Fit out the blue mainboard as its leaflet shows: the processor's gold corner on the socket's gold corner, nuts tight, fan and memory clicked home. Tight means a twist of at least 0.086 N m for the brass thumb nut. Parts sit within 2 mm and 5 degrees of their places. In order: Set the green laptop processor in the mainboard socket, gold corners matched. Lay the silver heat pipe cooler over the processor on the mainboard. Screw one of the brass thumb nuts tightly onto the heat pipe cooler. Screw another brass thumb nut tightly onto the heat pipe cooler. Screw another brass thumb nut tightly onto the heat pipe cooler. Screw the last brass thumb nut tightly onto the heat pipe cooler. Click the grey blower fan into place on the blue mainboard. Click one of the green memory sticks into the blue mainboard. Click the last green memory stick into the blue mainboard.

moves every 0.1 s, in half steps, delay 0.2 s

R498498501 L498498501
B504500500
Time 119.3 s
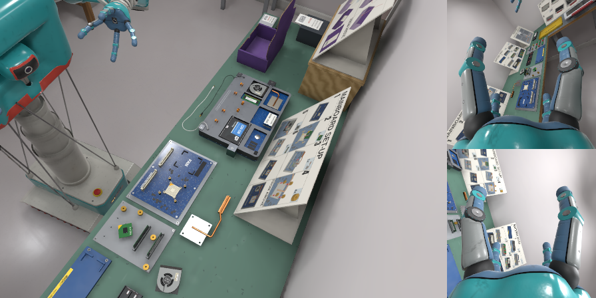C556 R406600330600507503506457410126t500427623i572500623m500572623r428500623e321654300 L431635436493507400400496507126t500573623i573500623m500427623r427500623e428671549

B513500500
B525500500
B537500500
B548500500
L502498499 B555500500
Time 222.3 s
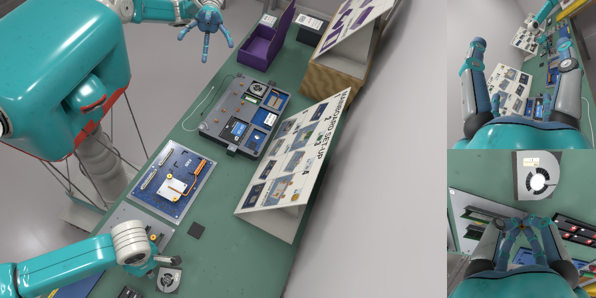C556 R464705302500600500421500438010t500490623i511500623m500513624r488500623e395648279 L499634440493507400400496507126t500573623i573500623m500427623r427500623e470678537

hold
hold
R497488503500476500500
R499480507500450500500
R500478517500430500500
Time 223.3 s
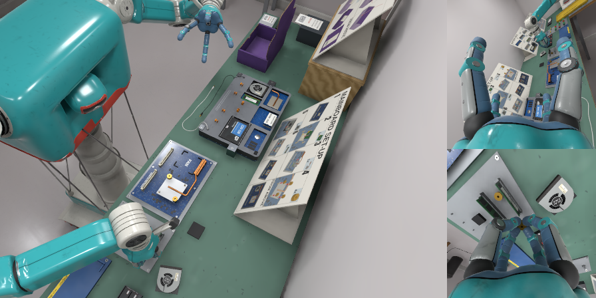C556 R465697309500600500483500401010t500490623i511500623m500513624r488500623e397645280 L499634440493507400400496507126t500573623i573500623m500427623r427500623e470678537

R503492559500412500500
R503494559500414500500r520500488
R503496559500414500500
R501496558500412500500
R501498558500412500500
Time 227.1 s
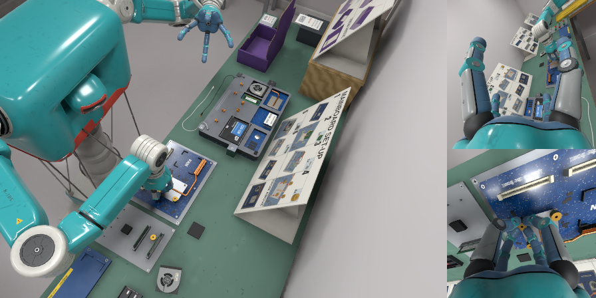C556 R467704355500600502599500489009t500490624i511500623m500513623r489500623e423653296 L499634440493507400400496507126t500573623i573500623m500427623r427500623e470678537

R494500500499616501500
R494500500499616501500
R494500500499618501500
R494500500499618501500
R493500501499616501500
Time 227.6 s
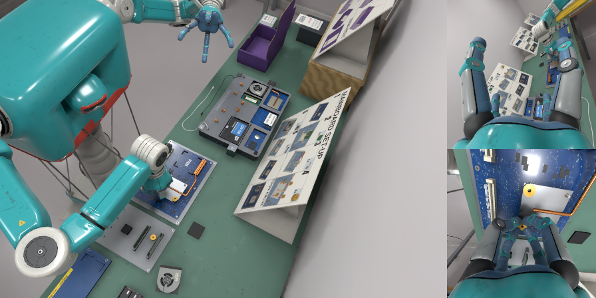C556 R467704356500600501535501406009t500490624i512500623m500513623r489500623e423657296 L499634440493507400400496507126t500573623i573500623m500427623r427500623e470678537

R494500503500616503500e499506501
R494500503500616503500
R494500503499616501500
R494500503499616501500e499506501
R494500503499616501500e501490496
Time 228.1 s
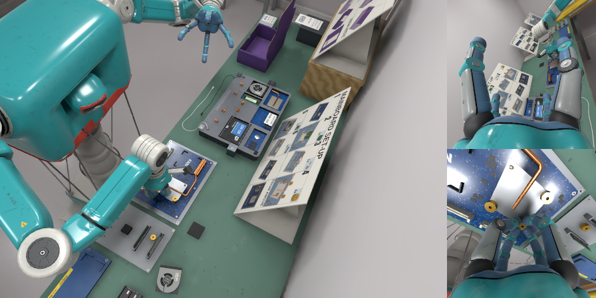C556 R467704356500600502432501426009t500490624i512500623m500512623r489500623e423660297 L499634440493507400400496507126t500573623i573500623m500427623r427500623e470677537

R494500503500616503500t500515491r518500489
R494500503500616503500
R496500504499616501500e501498501
R496500504499616501500e501490499
R496500504500616500500
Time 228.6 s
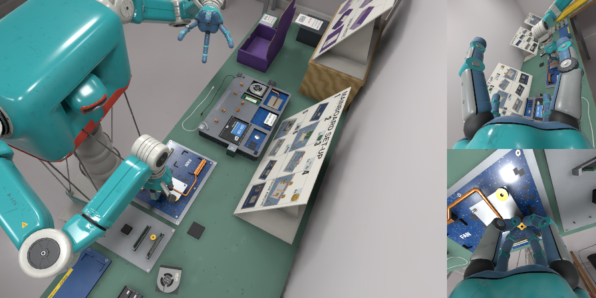C556 R467704355500600501404500527009t500490624i512500623m500512623r489500623e423660297 L499634440493507400400496507126t500573623i573500623m500427623r427500623e470678537

R497502503501616501500
R497500503501614501500e500500500
R497500503500616503500
R497500503499608501500
R497500503500568500500
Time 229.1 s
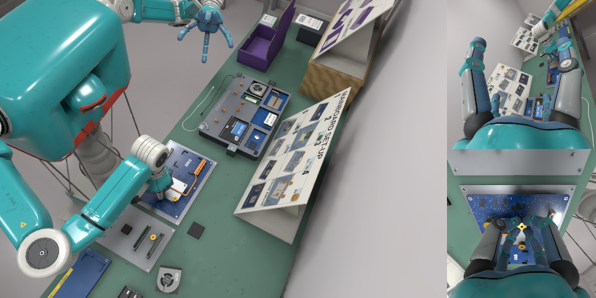C556 R467704355500600501479499598009t500490624i512500623m500512623r489500623e423660297 L499634440493507400400496507126t500573623i573500623m500427623r427500623e470678537

R497500503500524500500
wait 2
R497500503t500512493i486500492m500485492r515500492
R496500504t500504498i495500498m500495498r505500498
R496496504t500499500i501500500m500501500r499500500
R496494504501490501500t500498500i502500500m500502500r498500500
R497492503501450501500t500497500i504500500m500503500r498500500
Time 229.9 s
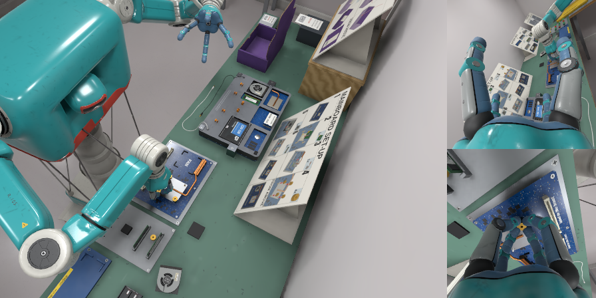C556 R467704355500600501521499598010t500489624i511500623m500512623r488500623e423661298 L499634440493507400400496507126t500573623i573500623m500427623r427500623e470677537

R499492501501408499500t500497499i505500500m500504500r497500499
R499494501501388499500t500492499i507500501m500506500r493500499
R499496501501384499500t500492499
R500496500501386499500t500495499i503500500r497500500
R500496500501386499500t500499500
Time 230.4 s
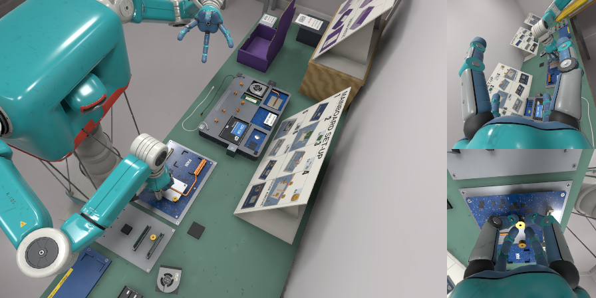C556 R467703356500600501464499593020t500483624i516500623m500517623r483500623e423658297 L499634440493507400400496507126t500573623i573500623m500427623r427500623e470677537

R499496499500384497500t500501500
R497498500500384497500i501500500
R499498501501386499500t500501500
R499496501500386500500
R500496500500384500500
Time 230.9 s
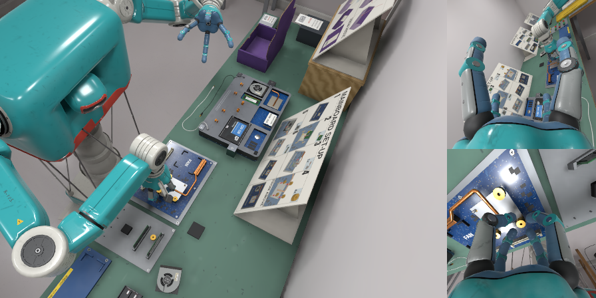C556 R467703356500600501401500512027t500479623i519500623m500520623r480500623e423654296 L499634440493507400400496507126t500573623i573500623m500427623r427500623e470677537

R500498500501384499500
R499498499501386499500
R497496500501386499500
R499496501501384499500
R499498501501384499500
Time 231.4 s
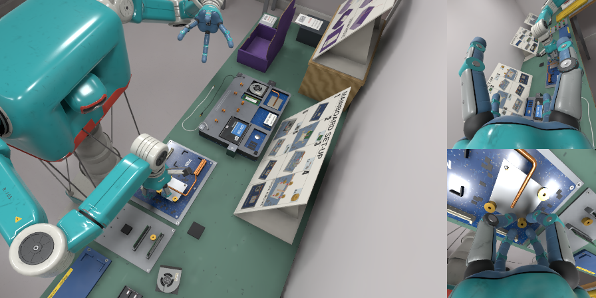C556 R467703355500600501443501418027t500480623i520500623m500520623r480500623e424651295 L499634440493507400400496507126t500573623i573500623m500427623r427500623e470677537

R500498500500386497500
R500498500500386497500
R499498501500384500500
R499496501500384500500
R500496500501384499500
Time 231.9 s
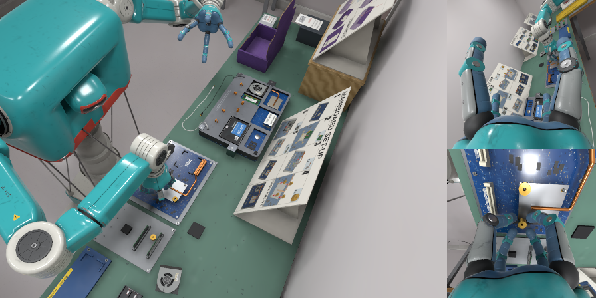C556 R467703356500600501547501412027t500480623i520500623m500520623r480500623e424648295 L499634440493507400400496507126t500573623i573500623m500427623r427500623e470678537

R499498499501386499500
R497498500500386500500
R499500501500384500500e503486500
R500502503501384499500
R500506500501394499500t500504500i496500500m500495500r504500500
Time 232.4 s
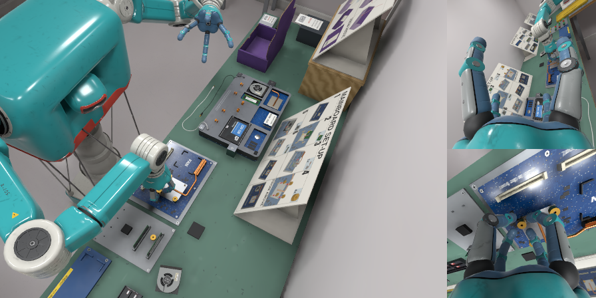C556 R466703355499600501600501500027t500480623i520500623m500520623r480500623e425645295 L499634440493507400400496507126t500573623i573500623m500427623r427500623e470678537

R499504499499432499500t500505500i495500500m500494500r505500500
Rt500505500i495500500r505500500
R499498501500496500500t500505500i495500500m500494500r505500500
Rt500505500i495500500m500494500r505500500
Rt500505500i495500500m500494500r506500500
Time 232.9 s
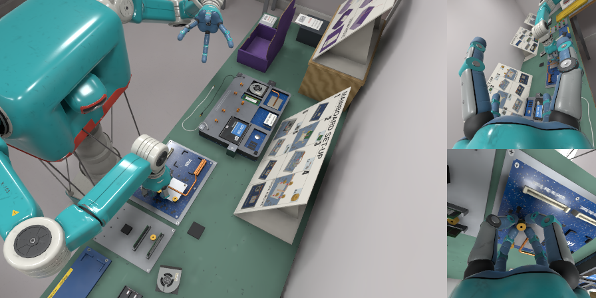C556 R467704355500600501574500567018t500484623i516500623m500516624r484500623e425644295 L499634440493507400400496507126t500573623i573500623m500427623r427500623e470678537

Rt500501500i495500500m500499499r501500500
Rt500502499i498500499m500497498r503500499
Rt500508496i491500495m500487494r511500494
Rt500513493i483500490m500480489r520500489
Rr519500489
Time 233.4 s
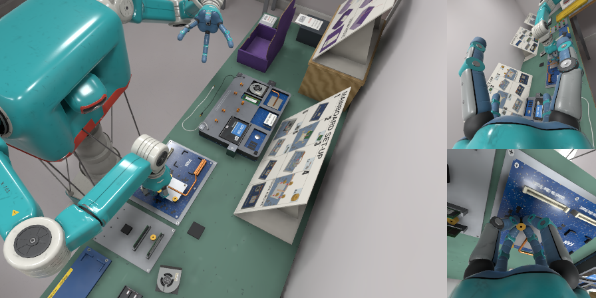C556 R467704355500600501574500567012t500487624i512500624m500513624r486500624e425644295 L499634440493507400400496507126t500573623i573500623m500427623r427500623e470678537

Rr518500490
R499498501500508500500i485500491
R499498501500548500500
R499498501500592500500
R499498501500612500500
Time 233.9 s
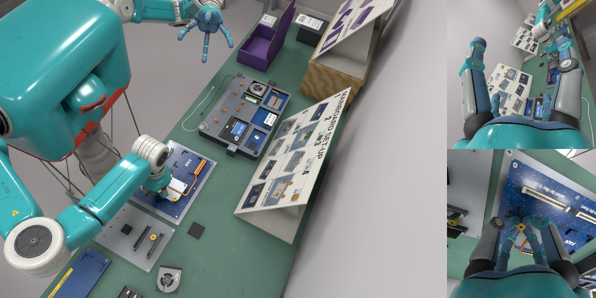C556 R467704355500600501579500562010t500488623i511500623m500511624r488500623e425644295 L499634440493507400400496507126t500573623i573500623m500427623r427500623e470678537

R497498500500616500500t500513493i484500491m500481489r519500489
R497496500500616503500t500514492i482500489m500479487r521500488
R497498500500616503500t500515491i480500487m500476485r523500486
R496498501499616501500t500516490i479500486m500475484r523500485
R496496501500616500500
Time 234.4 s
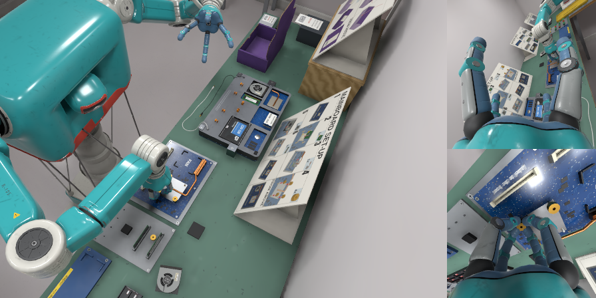C556 R467704355499600501593501463009t500489623i511500623m500512624r488500623e425646295 L499634440493507400400496507126t500573623i573500623m500427623r427500623e470678537

R496498501500616500500
R496498501499616501500
R496496501500616503500
R496498501501618501500
R496498501500616500500
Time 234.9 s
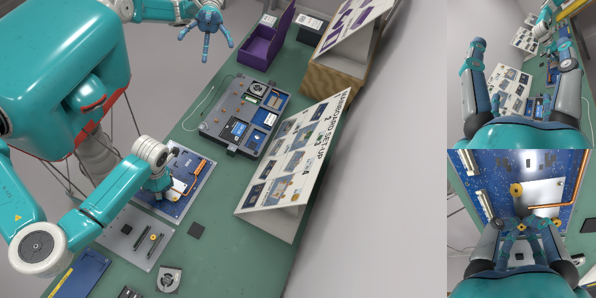C556 R467704355500600501510501400009t500489623i511500623m500511624r488500623e424649295 L499634440493507400400496507126t500573623i573500623m500427623r427500623e470678537

R496496501499616501500
R496498501500616503500
R494498503499616501500
R496496504499616501500
R497498503499616501500
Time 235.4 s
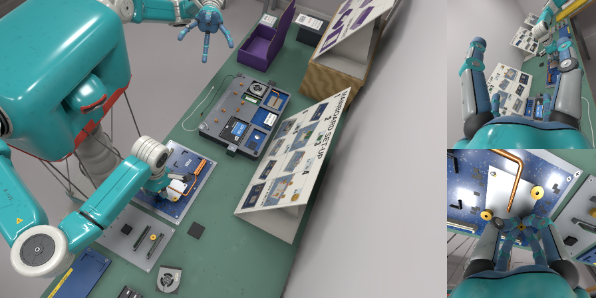C556 R467704355500600502416501446009t500489623i511500623m500511624r488500623e424653295 L499634440493507400400496507126t500573623i573500623m500427623r427500623e470678537

R497498503500616500500
R497498503500616500500
R497498503499616501500
R497498503499616501500
R497498503500616500500
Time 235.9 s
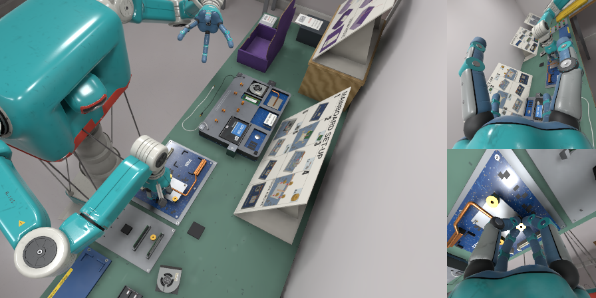C556 R467704355500600501414500551009t500489623i511500623m500511624r488500623e423657296 L499634440493507400400496507126t500573623i573500623m500427623r427500623e470678537

R497498503500616500500
R496498501500616503500
R496498501500608503500t500512493i484500490m500482489r518500490
R496498501500568500500t500504498i494500497m500493497r507500497
R496496501t500499500i501500500m500501500r499500500
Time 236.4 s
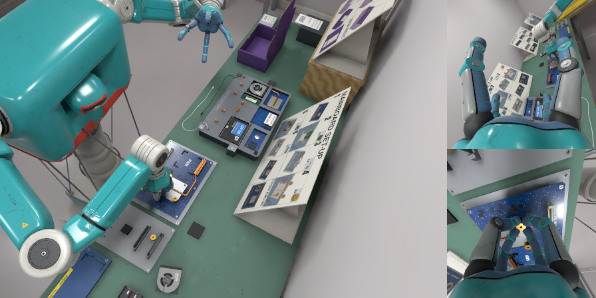C556 R467704355500600501505499600009t500489623i510500622m500511624r488500623e423662298 L499634440493507400400496507126t500573623i573500623m500427623r427500623e470678537

Rt500498500i502500500m500502500r499500500
R499498501499500501500t500497500i504500500m500503500r498500499
Rt500496499i505500500m500504499r497500499
Rt500494500i507500500m500507499r494500499
Rt500495500
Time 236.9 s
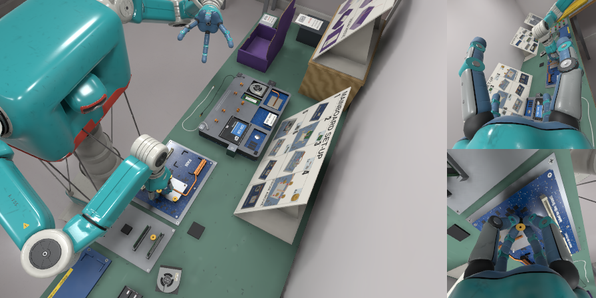C556 R467704356500600501525499597015t500485623i513500623m500514624r485500624e422663298 L499634440493507400400496507126t500573623i573500623m500427623r427500623e470678537

Rm500504500r497500500
hold
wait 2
R497494500
R497490500500492500500
R499490501501452499500
